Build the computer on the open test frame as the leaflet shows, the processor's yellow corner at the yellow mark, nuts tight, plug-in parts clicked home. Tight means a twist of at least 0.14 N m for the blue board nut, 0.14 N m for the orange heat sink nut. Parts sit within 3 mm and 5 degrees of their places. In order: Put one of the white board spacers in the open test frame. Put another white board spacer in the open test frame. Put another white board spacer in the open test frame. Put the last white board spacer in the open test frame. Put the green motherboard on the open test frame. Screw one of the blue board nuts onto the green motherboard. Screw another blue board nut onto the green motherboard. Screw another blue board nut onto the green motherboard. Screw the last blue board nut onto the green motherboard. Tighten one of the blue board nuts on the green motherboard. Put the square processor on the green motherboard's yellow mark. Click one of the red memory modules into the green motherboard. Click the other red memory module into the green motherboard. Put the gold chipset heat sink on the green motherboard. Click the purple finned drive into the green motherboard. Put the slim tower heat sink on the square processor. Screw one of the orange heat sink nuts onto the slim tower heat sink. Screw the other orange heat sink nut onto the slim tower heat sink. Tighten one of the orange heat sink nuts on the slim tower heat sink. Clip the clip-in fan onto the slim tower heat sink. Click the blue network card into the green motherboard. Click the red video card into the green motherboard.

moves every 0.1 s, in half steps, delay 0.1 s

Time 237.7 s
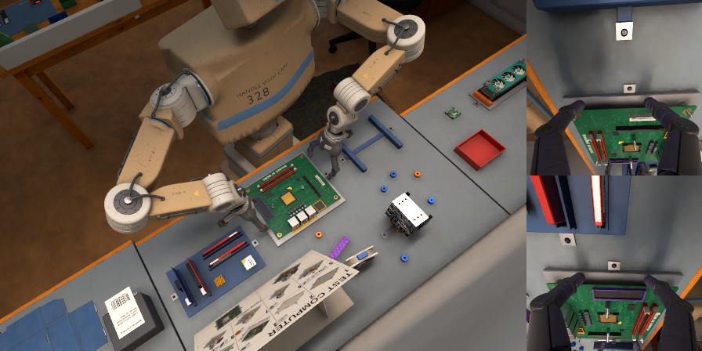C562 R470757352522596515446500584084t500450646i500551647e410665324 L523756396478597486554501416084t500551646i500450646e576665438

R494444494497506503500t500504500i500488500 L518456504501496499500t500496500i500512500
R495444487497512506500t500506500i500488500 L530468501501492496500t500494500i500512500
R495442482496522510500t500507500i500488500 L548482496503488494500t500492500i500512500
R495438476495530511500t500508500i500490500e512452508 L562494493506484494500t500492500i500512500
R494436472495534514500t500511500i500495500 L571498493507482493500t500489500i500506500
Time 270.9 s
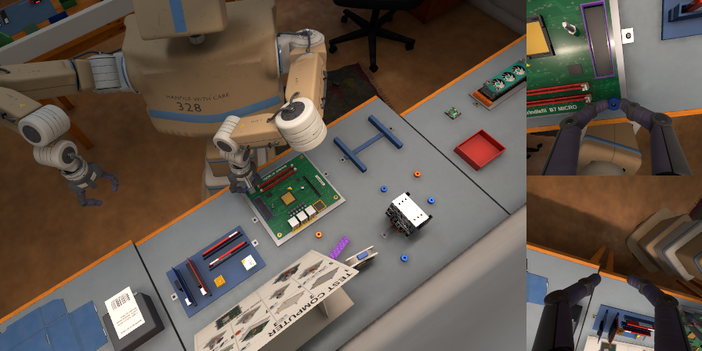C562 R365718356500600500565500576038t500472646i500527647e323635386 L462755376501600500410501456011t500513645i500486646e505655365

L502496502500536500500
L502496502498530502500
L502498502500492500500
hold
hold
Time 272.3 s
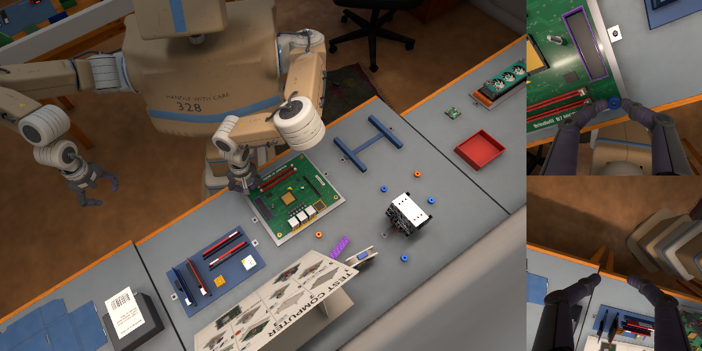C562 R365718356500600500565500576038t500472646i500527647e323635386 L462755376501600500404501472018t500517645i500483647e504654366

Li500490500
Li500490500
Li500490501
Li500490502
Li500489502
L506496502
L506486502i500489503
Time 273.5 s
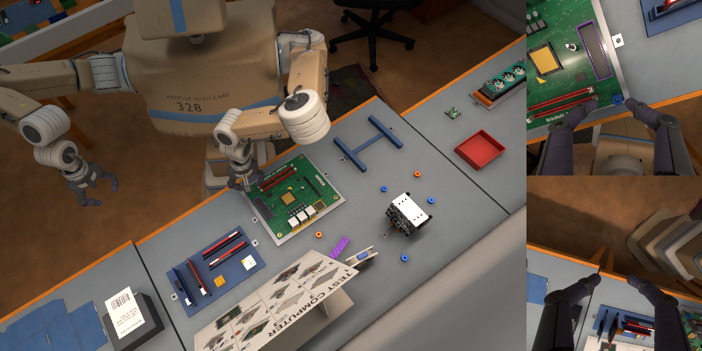C562 R365718356500600500565500576038t500472646i500527647e323635386 L465748375501600499404501471040t500524646i500468648e508649367

L591474456480480493500i500507499
L600478453475472490500i500505499
L604480451473466486500e543474515
L606480449473462484500e533478514
L604480447473462484500e531484512
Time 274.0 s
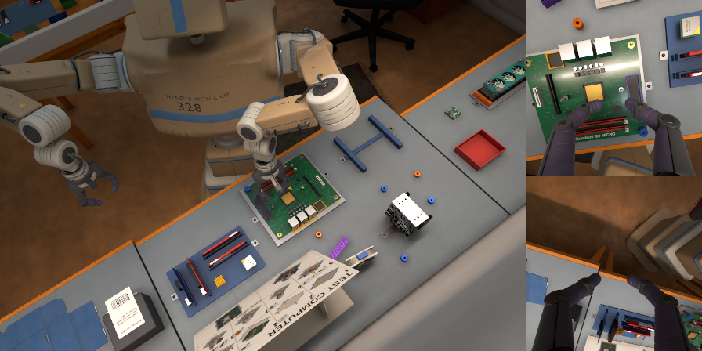C562 R365718356500600500565500576038t500472646i500527647e323635387 L488742362511598482412501452032t500524646i500476647e522642370

L604480449477464482500e517476515
L606480447479464481500e509474515
L606478445481464481500e513486511
L606478445483464483500
L604480447487466485500
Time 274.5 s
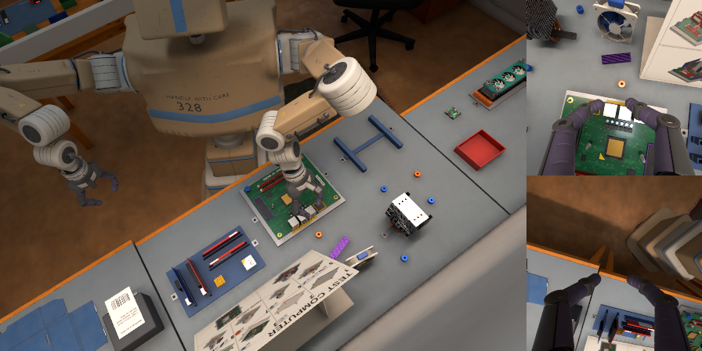C562 R365718356500600500565500576038t500472646i500527647e323635387 L516737347534589470433500426032t500524646i500476647e529636374

L604478447489468485500
L604480447491470485500
L606482445493470487500
L606490445495472490500
L604504449495474492500
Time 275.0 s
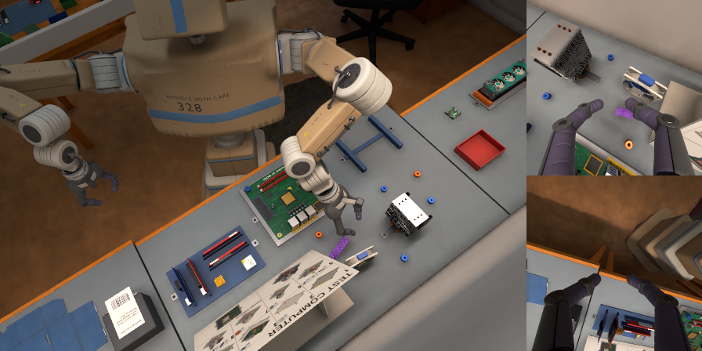C562 R365718356500600500565500576038t500472646i500527647e323635387 L544732333552582476458500409032t500524646i500476647e537639375

L602520451496474494500
L593542454498478496500e513576479
L583562460498484498500e516598477
L572580473500490504500e521600487
L559584482499496508500e521594493
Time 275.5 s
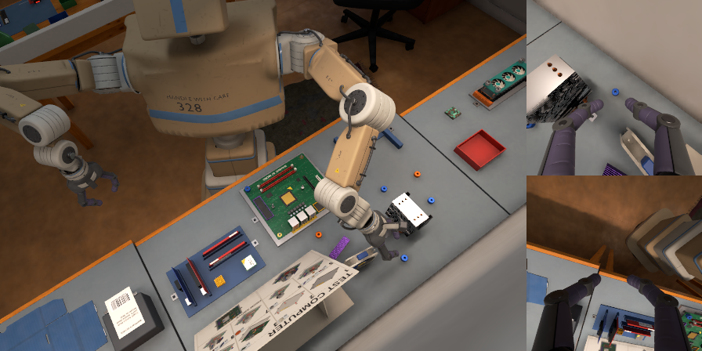C562 R365718356500600500565500576038t500472646i500527647e323635387 L569740320560579487479500402032t500524646i500476647e541654371

L539568489499502508500e514574501
L523544494500504506500e510550505
L508520499
L500508502
hold
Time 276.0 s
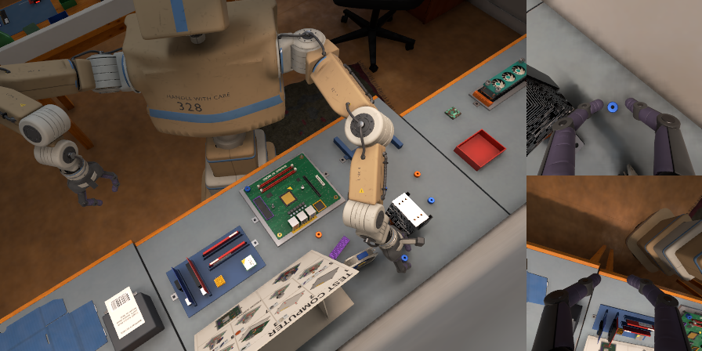C562 R365718356500600500565500576038t500472646i500527647e322635387 L579755317556582489480500402032t500524646i500476647e545670371

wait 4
L498496504
hold
hold
L500498504
L498504506
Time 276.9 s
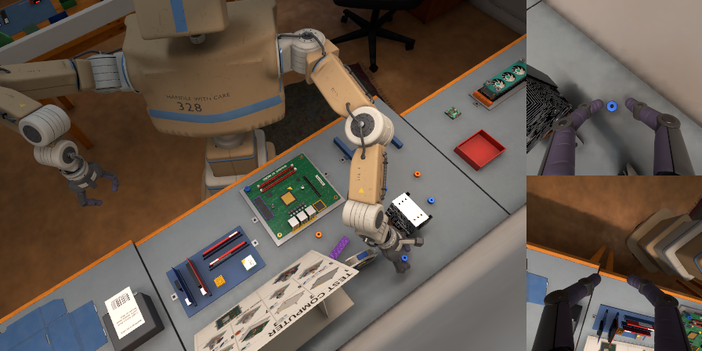C562 R365718356500600500565500576038t500472646i500527647e323635387 L579755317556582488480500402032t500524646i500476647e545670371

L497512508
L497522510e500528500
L499528510e498530500
L500524506
L500514504
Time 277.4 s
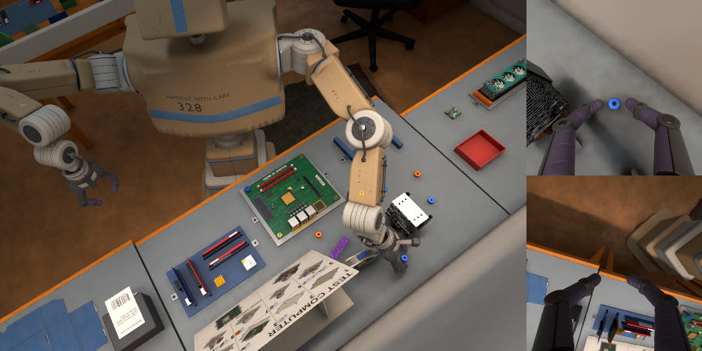C562 R365718356500600500565500576038t500472646i500527647e323635387 L579760318556582488480500402032t500524646i500476647e545674371

L498506504
L500500504
hold
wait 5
L502498502t500499499
hold
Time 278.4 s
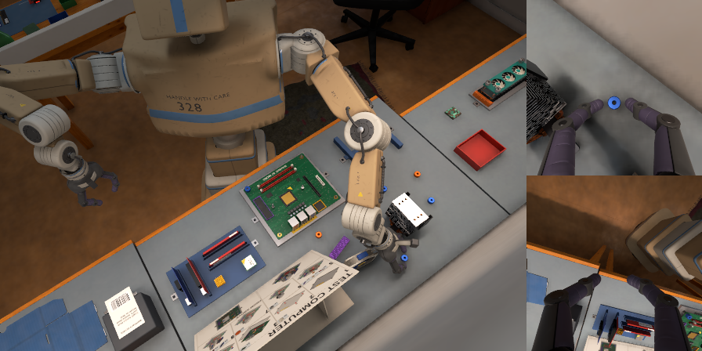C562 R365718356500600500565500576038t500472646i500527647e323635387 L578762318556582488480500402031t500524646i500476647e545675371

hold
Lt500501500
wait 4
L502498504
hold
hold
hold
Lt500496500i500505500
hold
Lt500496500
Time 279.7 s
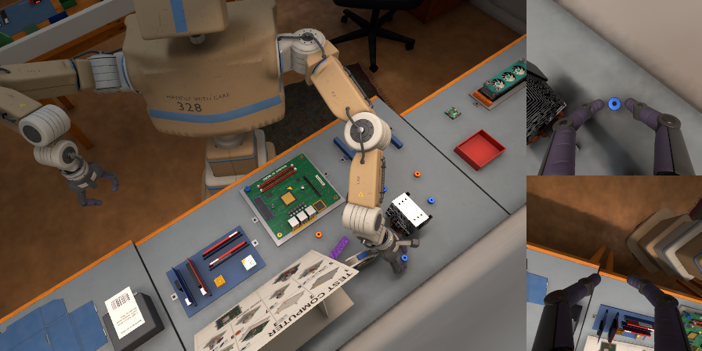C562 R365718356500600500565500576038t500472646i500527647e323635387 L579762318556582488480500402028t500522646i500478647e545675371

Lt500496500i500505500
L500498502t500496500i500505500
Lt500496500i500505500
Lt500496500i500505500
Lt500499500i500503499
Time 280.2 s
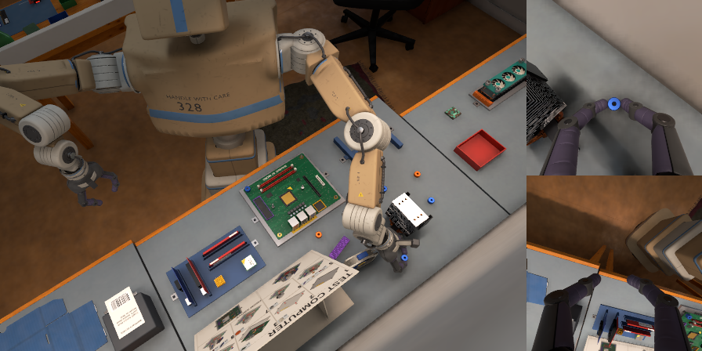C562 R365718356500600500565500576038t500472646i500527647e323635387 L579762318556582488480500402017t500517646i500483647e545676371

Lt500497499i500508497
Lt500493497i500513495
Lt500493497i500511495
Lt500496498i500506497
Lt500498499i500504498
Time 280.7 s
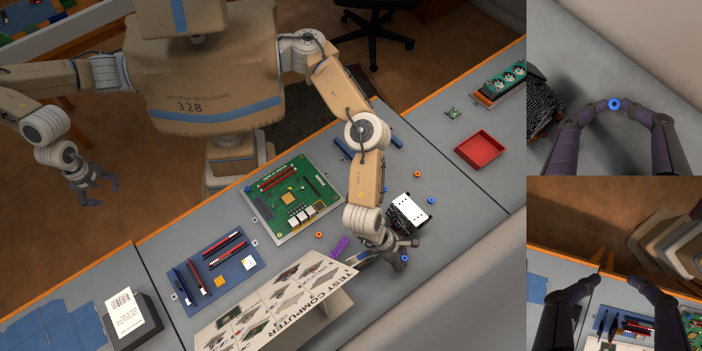C562 R365718356500600500565500576038t500472646i500527647e323635387 L579762318556582488480500402014t500516645i500485646e545676371

Li500504499
hold
L500494504t500495498i500509497
L500488504t500494498i500510496
L500476504t500493498i500511496
L498464506
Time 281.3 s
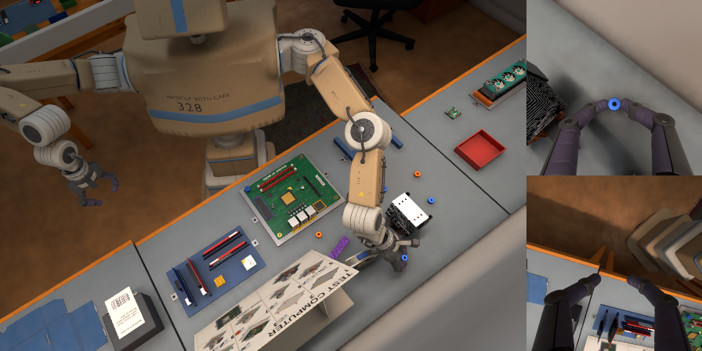C562 R365718356500600500565500576038t500472646i500527647e323635387 L579761318556582488480500402015t500516645i500485646e545675371

L491456515500496500500
L478452527500490500500
L465456538500488500500t500493497i500511496
Re502502496 L454462549500486500500t500491497i500514495e498470500
Re502502496 L450468555500484500500t500489495i500517493e490464497
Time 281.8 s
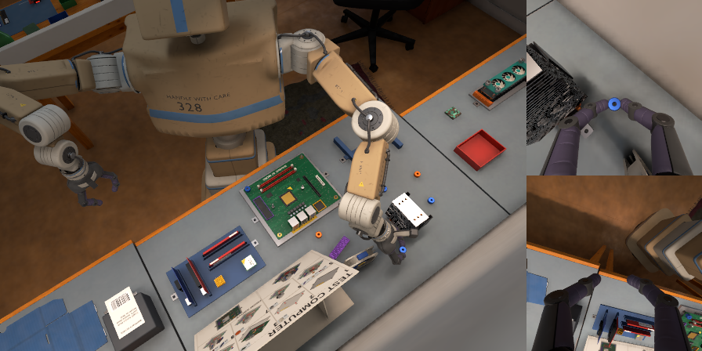C562 R365718356500600500565500576038t500472646i500527647e323635387 L575751323556582491485499401014t500516645i500485646e548668373

L448472557502484500500t500488495i500519492e476456492
L446474558502482500500t500486494i500521490e470452492
L446478560502482500500t500485493i500523489e468458492
L448480561502482500500e468460494
L448478561502482500500i500524489e466464494
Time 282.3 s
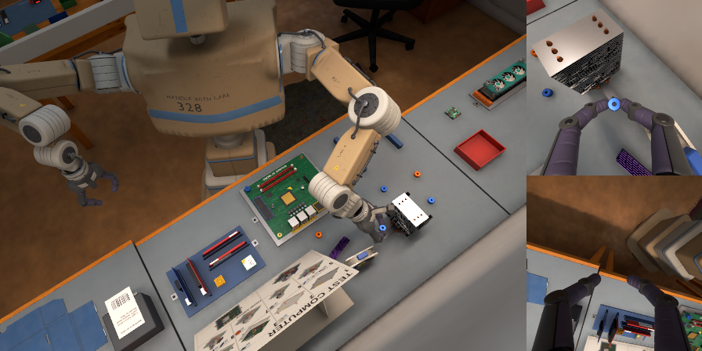C562 R365718356500600500565500576038t500472646i500527647e323635387 L561744337557582498499499400013t500515645i500486646e545656373

L446478560502484500500t500485494e466464496
L446480560502484502500e464466496
L446484560502482502500e458466495
L446490560502482500500e452468495
L446500558502484500500e450474495
